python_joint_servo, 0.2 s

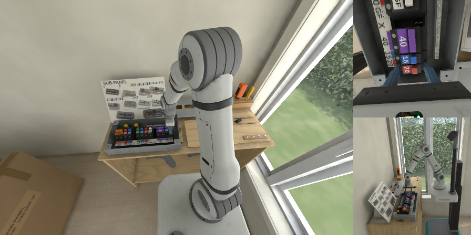R joints -21 22 126 0 33 110, 444 146 79, -1 0 -100, 100 0 -1, 56. Torso joints 545. Base. Head -5 49. Camera 1 143 693, 65 -6 -75, -9 -100 0
arm.servo_j([-0.361, 0.375, 2.198, 0.004, 0.577, 1.928])
arm.gripper.move(0.056)
torso.move(0.545)
base.move(0.000, 0.000, 0.000)
head.move(-0.086, 0.856)

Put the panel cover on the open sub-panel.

arm.servo_j([-0.358, 0.355, 2.192, 0.004, 0.604, 1.924])
